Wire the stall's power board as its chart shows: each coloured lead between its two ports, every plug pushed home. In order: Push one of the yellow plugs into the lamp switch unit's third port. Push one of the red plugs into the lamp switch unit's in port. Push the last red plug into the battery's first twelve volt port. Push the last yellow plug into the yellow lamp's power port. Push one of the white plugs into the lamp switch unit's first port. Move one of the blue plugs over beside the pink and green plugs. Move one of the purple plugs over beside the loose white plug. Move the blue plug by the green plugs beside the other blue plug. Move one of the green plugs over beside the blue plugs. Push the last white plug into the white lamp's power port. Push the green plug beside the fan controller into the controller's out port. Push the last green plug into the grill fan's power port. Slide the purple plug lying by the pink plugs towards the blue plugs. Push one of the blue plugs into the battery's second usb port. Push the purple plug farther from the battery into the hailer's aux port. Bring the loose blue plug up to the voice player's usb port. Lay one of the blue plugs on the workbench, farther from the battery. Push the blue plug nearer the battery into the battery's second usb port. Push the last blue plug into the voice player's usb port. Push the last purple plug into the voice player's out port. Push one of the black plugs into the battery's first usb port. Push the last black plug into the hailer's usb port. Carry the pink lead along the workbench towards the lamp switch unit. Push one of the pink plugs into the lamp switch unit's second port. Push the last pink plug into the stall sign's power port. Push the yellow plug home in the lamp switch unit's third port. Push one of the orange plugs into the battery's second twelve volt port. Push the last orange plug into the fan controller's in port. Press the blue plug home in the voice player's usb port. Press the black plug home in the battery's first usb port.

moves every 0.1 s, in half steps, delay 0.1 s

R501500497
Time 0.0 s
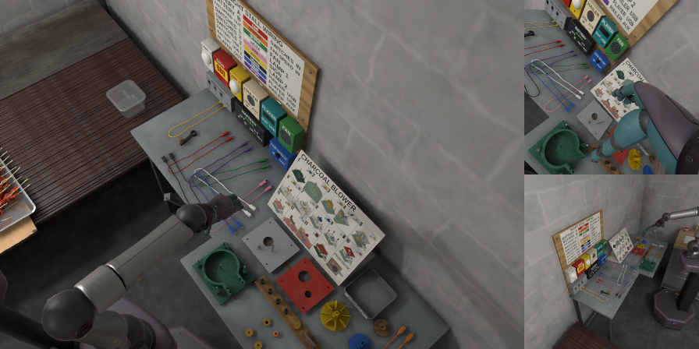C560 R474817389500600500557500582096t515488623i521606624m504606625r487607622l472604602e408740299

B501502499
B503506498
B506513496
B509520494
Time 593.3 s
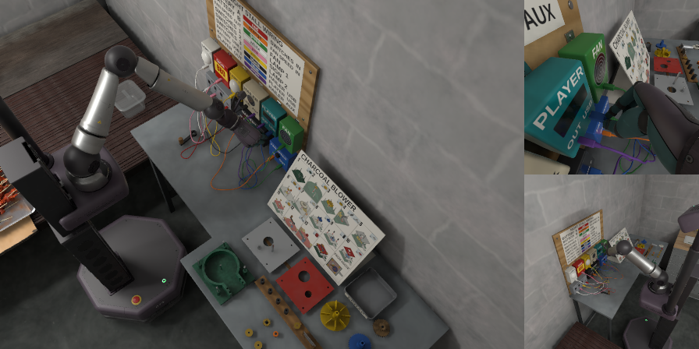C560 R509864495550579536559500419000t515538625i517554626m506544566r490541560l479540554e395772501

R502496504t501515495i502486495r499501498l500501498
R503496507500504500500t502516495i503485495m500501498r500501498
R504496509502508499500r500501498
R505498511502510499500m500500499l500500499
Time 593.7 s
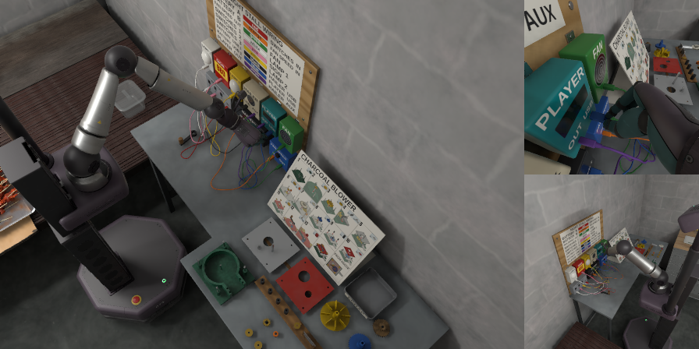C560 R509864495550579535558500418000t514539625i517554626m506545564r490542557l478541552e395772501

R506498515502510499500r500501499
R507498517500508500500
R507498517500506500500
hold
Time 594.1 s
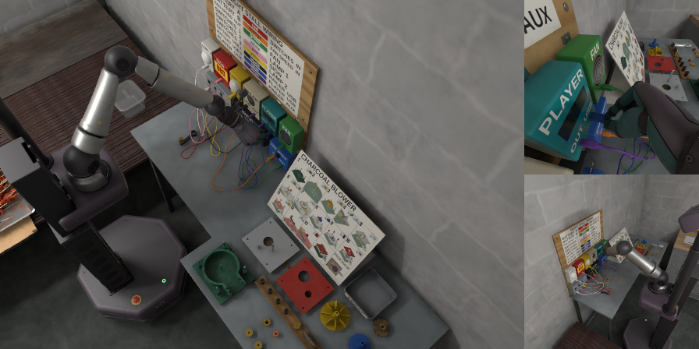C560 R509863495552579532552500415000t513539625i518554627m506545563r490543556l478541551e395773502

R508500514
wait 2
R506500508
R504498505t502509497i500490497m500499502r500499502l501500501
R501498502502498499500t502498498i498502499m500500506r500499504l501499503
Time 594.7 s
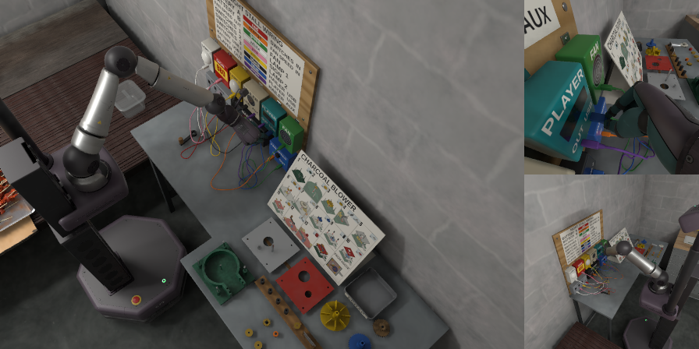C560 R509864495553579531551500414000t513539625i518555627m506545563r490543556l478541551e395773502

R499498498500498500500t502491499i498511500m500499510r500497507l501498507
R498500494500490500500t502490500i499510499m500499508r500498507l500499504
R497498493502482499500t502491500i499510497m500499505
R491488484502482499500t501497500m500500502l500500502
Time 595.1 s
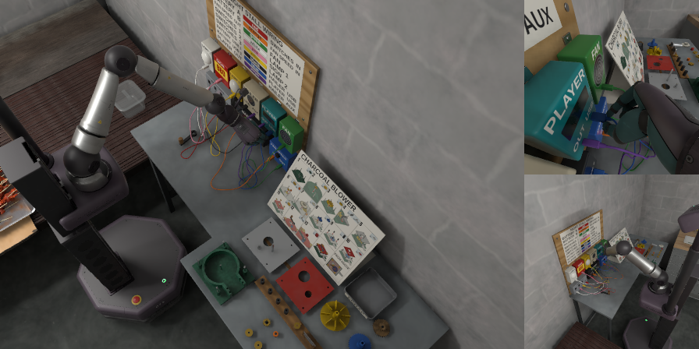C560 R509863496552579532552500415005t515532624i515562626m506544572r490540563l479540557e394772502

R481474480i500501500r500500502l500500502
R473462477t500501500
R467456473i500498501l500500501
R467458473
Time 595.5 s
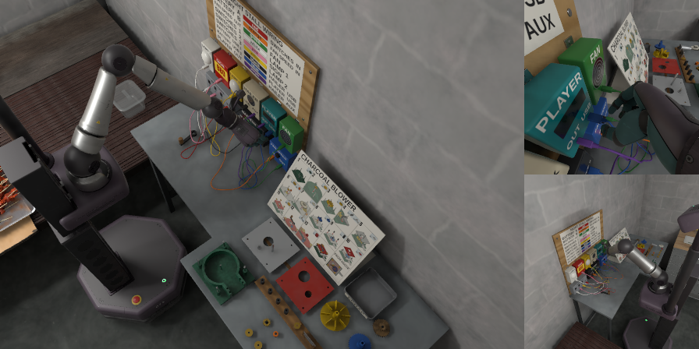C560 R507861494550579536559500419011t516529624i515566625m506543574r490540566l478540558e393769499

R471466477
R480478484l501499501
hold
hold
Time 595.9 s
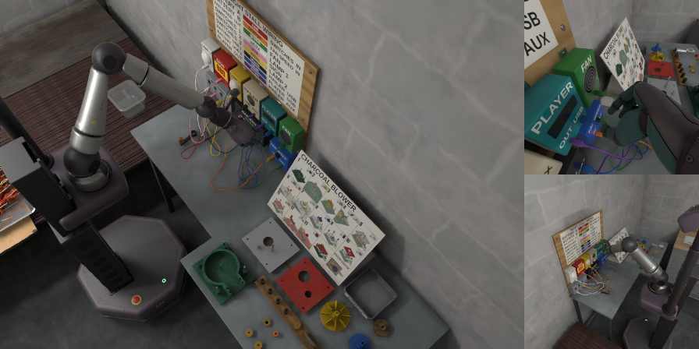C560 R503855490550579537559500419010t515529624i515565625m506543574r490540566l478539559e388763496

hold
hold
R476502495505500502500
R449508493513500505500
R414516490524500510500
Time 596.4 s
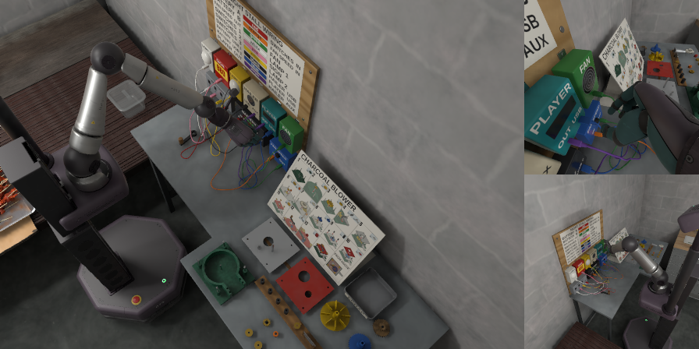C560 R502855490549579537559501419010t515529624i515565625m506543574r490540567l479539560e387763495

R393526493530500514500
R394548510533500517500
R408570529532500519500
R437592552530500520500
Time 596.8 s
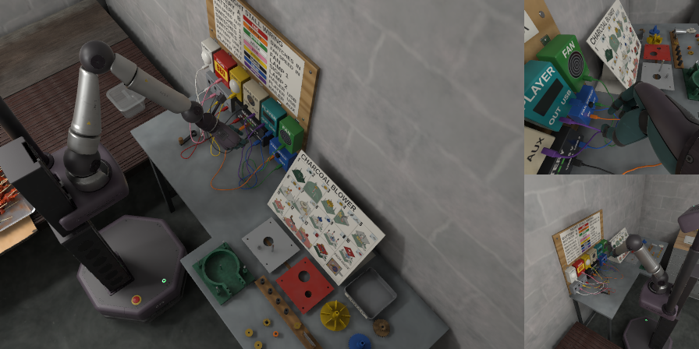C560 R487858489545576547558515420010t515529624i515565625m506543574r490540567l479539560e381757491

R462604566525500518500
R484608572520500516500
R501606571516500513500
R519600566
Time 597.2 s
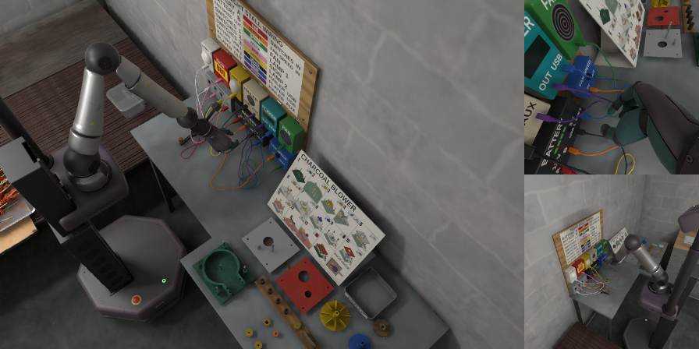C560 R479873499538572558556532424010t515529624i515565625m506543574r490540567l479539560e386761493

R533596560
R543590556
R546584552
R538572545
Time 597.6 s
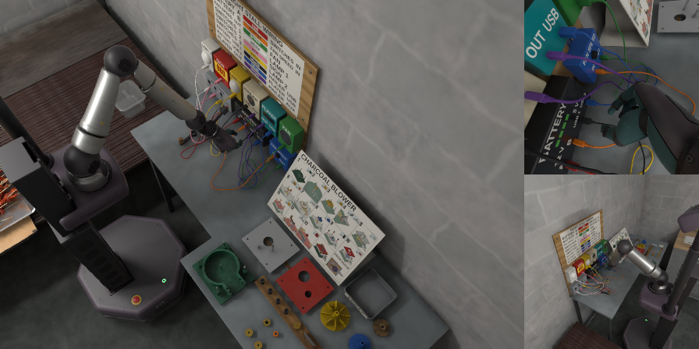C560 R483889510535571561555537425010t515529624i515565625m506543574r490540567l479539560e395773501

R529560538
R521548530
R515540526
R510526518
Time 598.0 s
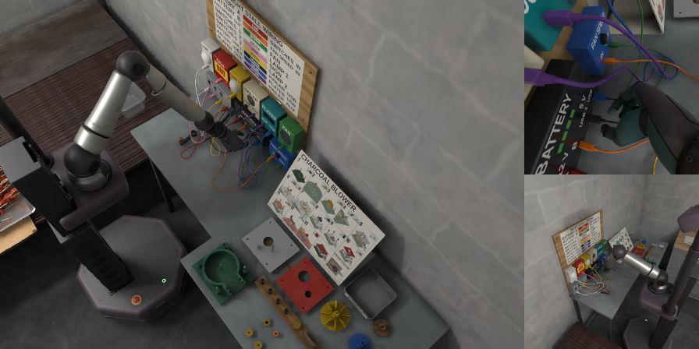C560 R489899517535571561555538425010t515529624i515565625m506543574r490540567l479539560e400784507

hold
hold
hold
hold
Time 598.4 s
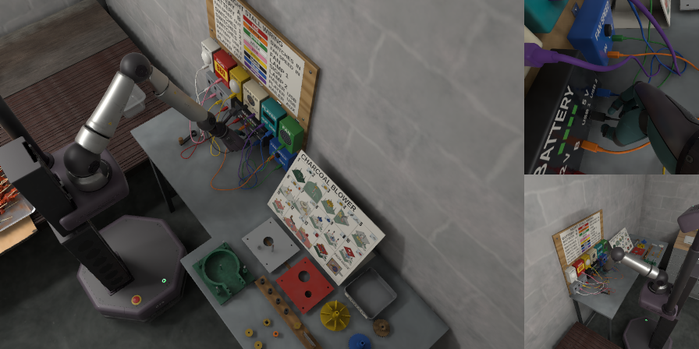C560 R490903519535571561555538425010t515529624i515565625m506543574r490540567l479539560e401787509

R501498497t499504500i500495500
hold
R500498496i501494500
Rt500503500i501494500
Rt501503500i501494500
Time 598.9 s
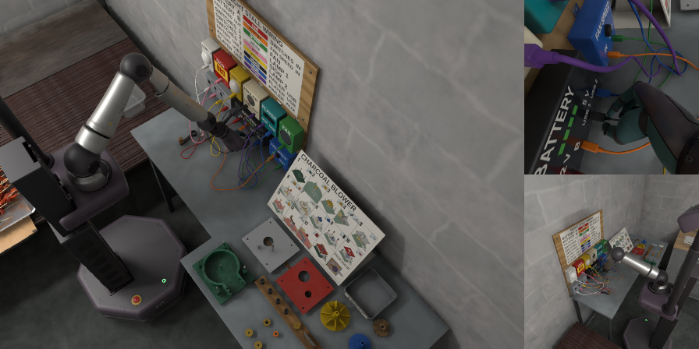C560 R490903519535571561555538425003t515533624i516560626m506544574r490540567l479539560e401787508

Rt500503501i500494500
Rt500504500i500494499
Rt500505500i501495499
R501498502t501503499
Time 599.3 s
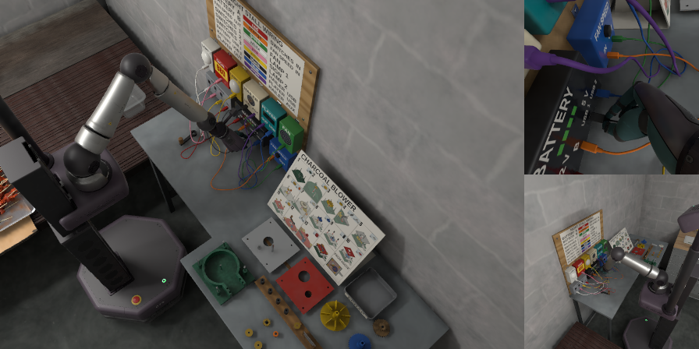C560 R490903519535571561554538425000t515536625i516555626m506544574r490540567l479539560e402787508

Rt501507498i502491497m500500499r500501499l500500499
R502496506500502500500t501511496i502486495m500500497r500500497l500500497
R503496507500506500500t502513496i503484495l501500497
R504494509500508500500i503485495m500500497r500500497
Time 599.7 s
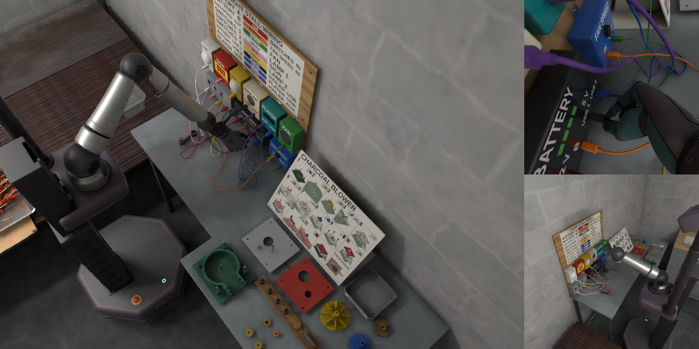C560 R490903519535571561554537425000t514537625i516554626m506544573r490540565l479539559e401787508

R505494511502510499500m500500497r500500497l501501497
R507494517502510499500m500500497r500500497
R508494518502510499500
Rm500500497r500500497l500500498
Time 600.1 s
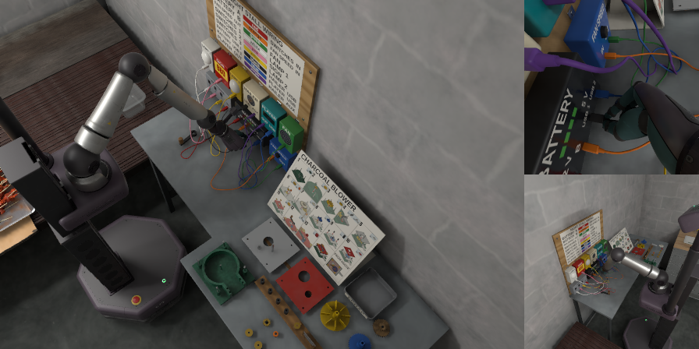C560 R490903519538571559550537422000t515537625i518553626m506544569r491540561l480540555e400788510

hold
Rm500500497r500501497l500500498
hold
Rm500501497l500501499
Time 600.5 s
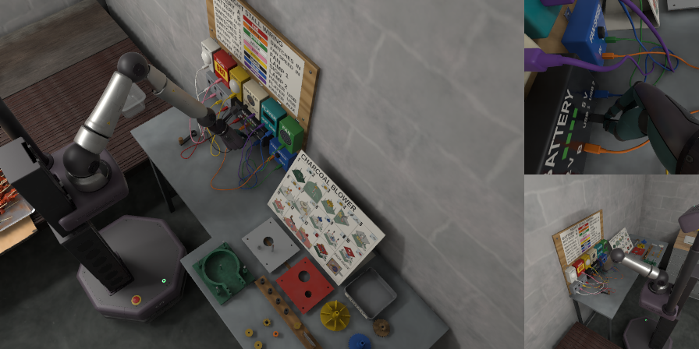C560 R490902519540572557547537420000t514537624i518553626m506544565r491540558l479540552e399788510

Rr499501499
R508496514t502512496
R506496510t502507497i500491496m500500502r500500501l500500501
R504498505t501498499i498503499m500500506r500500504l500499503
R502498499502498499500t501492500i498511499m500497509r500499508l501499507
R500500496500498500500t502491501i498514500m500499508l500499506
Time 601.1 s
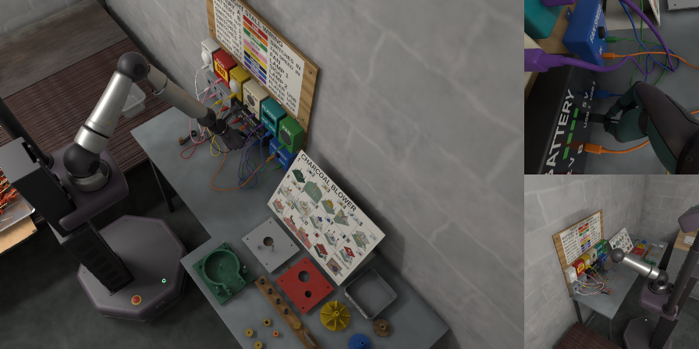C560 R490902519540571557547537420000t513537623i516555626m506544567r490541560l479540554e399788510

R499500492500490500500t502491501i499511499m500500505r500500504
R497496488502482499500t500497500r500500502l500500502
R492482480502482499500i500499500
R484464472t500501500
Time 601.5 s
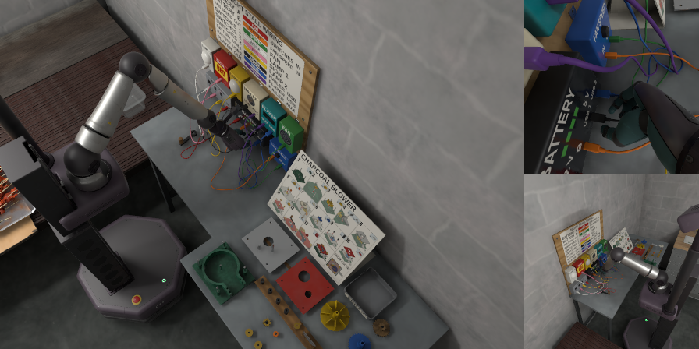C560 R490902519537571560552538423012t515528624i515567625m506543574r490540566l479539559e400787509

R472444460
R464426450
R454412441
R446404438
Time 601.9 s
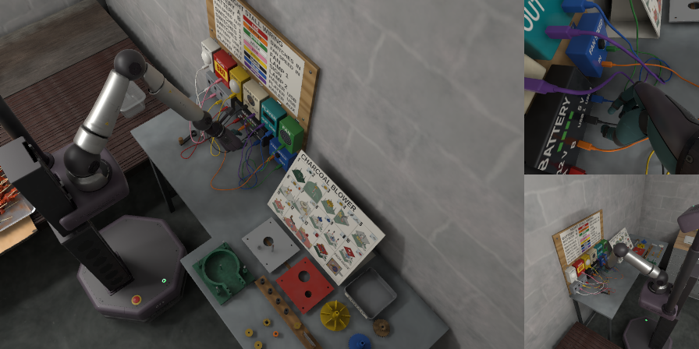C560 R486894513535571561555538425011t515529624i515565626m506543574r490540566l479539560e399779504

R442398438
R438396439
R437394442
R435396447500500500500
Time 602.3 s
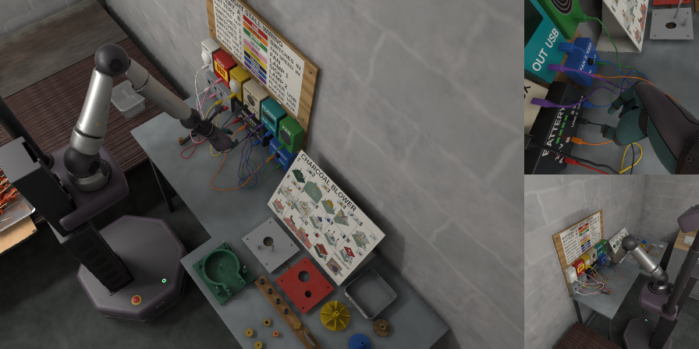C560 R477878504535571561555538425011t515529624i515565626m506543574r490540566l479539560e391763494

R445410456
R456432466
R474458478
hold
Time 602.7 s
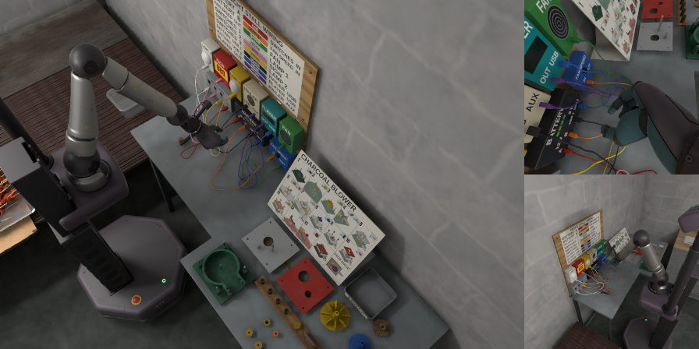C560 R469864497535571561555538425011t515529624i515565626m506543574r490540566l479539560e379751482

hold
hold
hold
R490492496498494496500t500494500i500505500
R480488493496486491500t500482500i500517500
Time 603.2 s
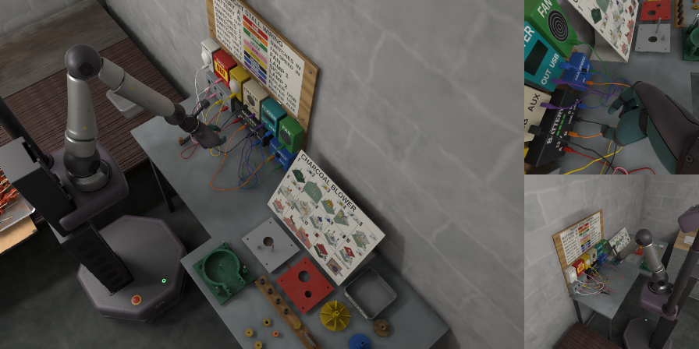C560 R468863496535571561555538425011t515529624i515565626m506543574r490540566l479539560e377749479

R468480490494476485500t500481500i500519500
R459476489490470482500e449494508
R453472487490464480500e442494507
R451470486489462479500t500498500
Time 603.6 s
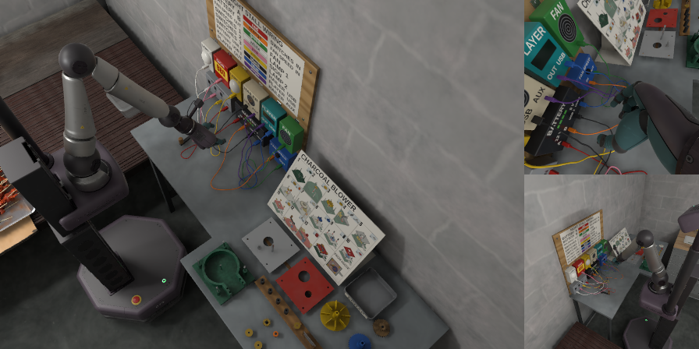C560 R464860495533571562564532430038t515510624i515584626m506543574r490540566l479539560e372748479

R449470487489460479500
R449470487489460479500
R449470487489462479500
R450470484491462478500
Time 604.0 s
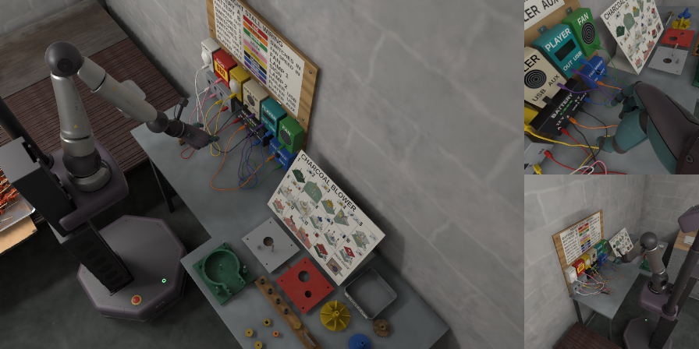C560 R456856494528571564580519444041t515508624i515585626m506543574r490540566l479539560e363747479

R451470486491462478500
R453470487492464480500e470482454
R460476488491470484500
R470482491493476488500
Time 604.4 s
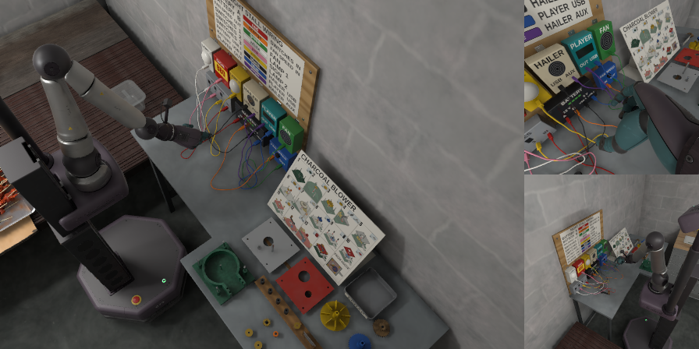C560 R448851492523572565592506461041t515508624i515585626m506543574r490540566l479539560e357745473

R482490492
R491494495498492496500
hold
hold
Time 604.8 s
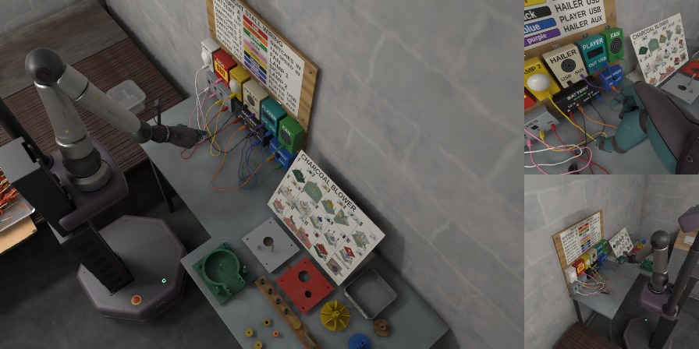C560 R444849491520573565596500470041t515508624i515585626m506543574r490540566l479539560e355743468

hold
hold
hold
hold
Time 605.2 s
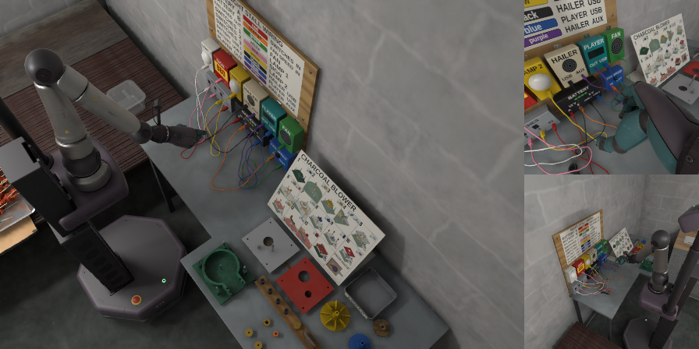C560 R444849491520573565596500471041t515508624i515585626m506543574r490540566l479539560e355743468

hold
hold
hold
hold
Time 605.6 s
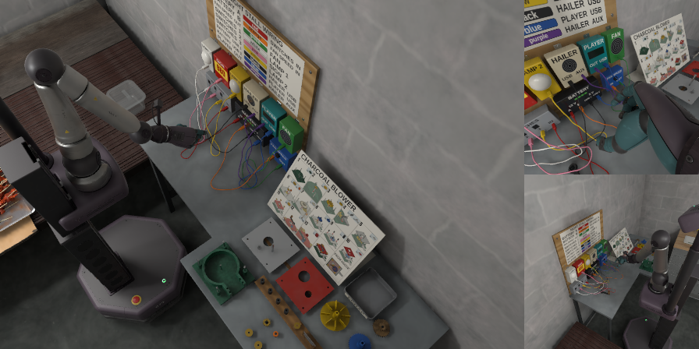C560 R444849491520573565596500471041t515508624i515585626m506543574r490540566l479539560e355743468

done
